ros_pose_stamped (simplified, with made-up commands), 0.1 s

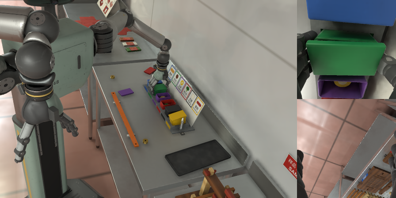R 455 -313 547, 0 0 -100, 0 100 0, 126, tips 0 -75 145, 23 74 147, 0 74 147, -23 74 147. L 101 727 59, 0 4 -100, 48 88 3, 80, tips 0 49 144, 23 -48 147, 0 -49 146, -23 -49 146. Base. Camera 961 -611 1101, -47 67 -58, 77 63 11
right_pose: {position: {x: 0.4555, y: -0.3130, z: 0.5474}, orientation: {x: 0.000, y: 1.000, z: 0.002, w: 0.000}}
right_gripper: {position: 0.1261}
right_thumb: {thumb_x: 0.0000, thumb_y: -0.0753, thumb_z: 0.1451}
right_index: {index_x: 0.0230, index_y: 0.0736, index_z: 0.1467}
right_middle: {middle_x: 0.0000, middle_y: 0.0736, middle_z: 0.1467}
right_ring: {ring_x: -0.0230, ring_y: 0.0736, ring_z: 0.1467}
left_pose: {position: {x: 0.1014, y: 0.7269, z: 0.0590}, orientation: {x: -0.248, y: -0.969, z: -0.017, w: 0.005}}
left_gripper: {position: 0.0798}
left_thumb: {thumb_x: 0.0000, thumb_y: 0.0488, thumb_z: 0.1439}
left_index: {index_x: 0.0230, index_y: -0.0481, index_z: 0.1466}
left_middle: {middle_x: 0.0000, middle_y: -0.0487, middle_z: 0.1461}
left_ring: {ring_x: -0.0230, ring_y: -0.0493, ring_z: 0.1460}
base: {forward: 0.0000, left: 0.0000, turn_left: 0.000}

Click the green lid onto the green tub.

right_pose: {position: {x: 0.4558, y: -0.3083, z: 0.5492}, orientation: {x: 0.000, y: 1.000, z: 0.001, w: 0.000}}
left_pose: {position: {x: 0.1003, y: 0.7283, z: 0.0649}, orientation: {x: -0.247, y: -0.969, z: -0.016, w: 0.006}}
left_gripper: {position: 0.0655}
left_thumb: {thumb_x: 0.0000, thumb_y: 0.0418, thumb_z: 0.1439}
left_index: {index_x: 0.0230, index_y: -0.0451, index_z: 0.1466}
left_middle: {middle_x: 0.0000, middle_y: -0.0447, middle_z: 0.1461}
left_ring: {ring_x: -0.0230, ring_y: -0.0453, ring_z: 0.1460}
base: {forward: -0.0001, left: 0.0002, turn_left: 0.000}
